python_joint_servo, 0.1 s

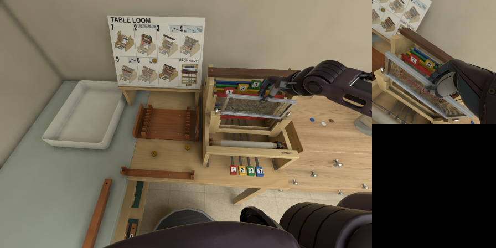R joints 104 87 -115 113 68 -44 50, 464 -351 1070, 5 22 -97, 98 -18 1, 5, tips 13 28 105, 21 47 105, 6 46 106, -9 36 47, -18 35 43. Torso joints 777. Base. Head -10 56. Camera 121 -16 1486, 55 -9 -83, -17 -99 0
arm.servo_j([1.820, 1.518, -2.001, 1.970, 1.190, -0.766, 0.875])
arm.gripper.move(0.005)
arm.move_thumb(0.013, 0.028, 0.105)
arm.move_index(0.021, 0.047, 0.105)
arm.move_middle(0.006, 0.046, 0.106)
arm.move_ring(-0.009, 0.036, 0.047)
arm.move_little(-0.018, 0.035, 0.043)
torso.move(0.777)
base.move(0.000, 0.000, 0.000)
head.move(-0.172, 0.975)

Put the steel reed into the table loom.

arm.servo_j([1.814, 1.514, -2.003, 1.965, 1.175, -0.769, 0.874])
arm.gripper.move(0.000)
arm.move_thumb(0.014, 0.042, 0.100)
arm.move_index(0.019, 0.041, 0.103)
arm.move_middle(0.005, 0.038, 0.102)
arm.move_ring(-0.009, 0.036, 0.046)
